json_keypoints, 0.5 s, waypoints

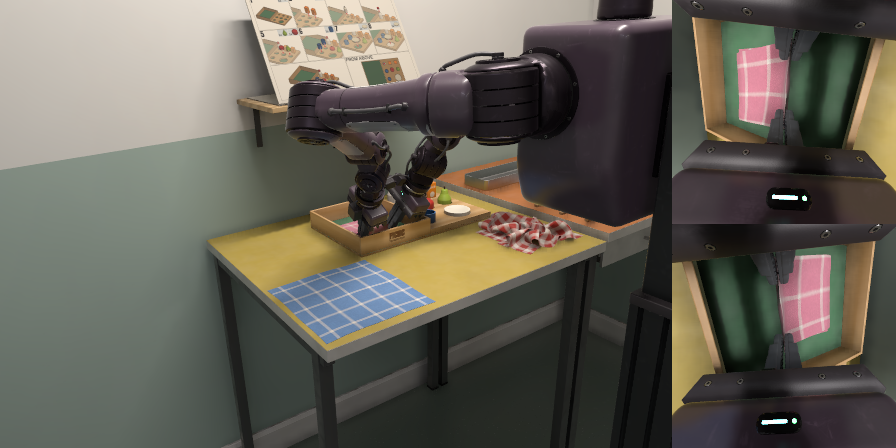R 631 0 28, 51 17 -84, 85 0 52, 3. L 632 88 29, 50 -18 -85, -86 0 -51, 2. Base. Camera -454 793 539, 81 -47 -35, -52 -85 -6
{"right": {"points": [570.0, -20.3, 129.3, 621.5, 0.2, 22.3, 641.4, 0.1, 34.3]}, "left": {"points": [571.2, 109.2, 130.2, 622.1, 88.0, 23.0, 641.3, 88.0, 34.5]}, "base": [0.0, 0.0, 0.000]}

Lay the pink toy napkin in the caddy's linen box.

{"right": {"points": [570.2, -19.9, 129.4, 615.2, 0.6, 18.5, 647.9, 0.5, 38.3]}, "left": {"points": [571.5, 109.3, 129.4, 617.4, 88.2, 19.3, 646.1, 88.2, 36.3]}, "base": [0.1, -0.1, 0.000]}
